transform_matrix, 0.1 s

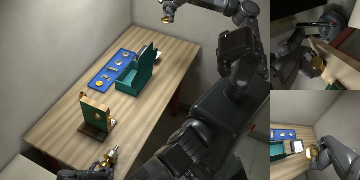R 552 -376 1191, 0 0 -100, 87 -49 0, 22, tips 17 21 107, 17 71 108, 7 45 63, -10 43 56, -22 41 51. L 317 346 844, 41 -81 -42, 88 23 41, 52, tips 15 -13 124, 23 -80 125, 6 -80 125, -10 -40 67, -21 -39 60. Base. Camera -145 623 1939, 46 -49 -74, -73 -68 0
right matrix: 0.485 0.874 -0.003 0.552 0.874 -0.485 -0.004 -0.376 -0.005 -0.001 -1.000 1.191; gripper: 0.022; thumb: 0.017 0.021 0.107; index: 0.017 0.071 0.108; middle: 0.007 0.045 0.063; ring: -0.010 0.043 0.056; little: -0.022 0.041 0.051
left matrix: 0.234 0.883 0.406 0.317 0.536 0.231 -0.812 0.346 -0.811 0.408 -0.420 0.844; gripper: 0.052; thumb: 0.015 -0.013 0.124; index: 0.023 -0.080 0.125; middle: 0.006 -0.080 0.125; ring: -0.010 -0.040 0.067; little: -0.021 -0.039 0.060
base: 0.000 0.000 0.000

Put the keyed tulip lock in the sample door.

right matrix: 0.485 0.874 -0.003 0.552 0.874 -0.485 -0.003 -0.376 -0.004 -0.001 -1.000 1.191; gripper: 0.007; thumb: 0.017 0.025 0.105; index: 0.018 0.065 0.106; ring: -0.011 0.042 0.056; little: -0.021 0.041 0.051
left matrix: 0.234 0.883 0.406 0.317 0.536 0.231 -0.812 0.346 -0.811 0.408 -0.419 0.844; gripper: 0.043; thumb: 0.015 -0.018 0.124; index: 0.023 -0.077 0.125; middle: 0.006 -0.074 0.125; ring: -0.010 -0.041 0.066; little: -0.021 -0.039 0.059
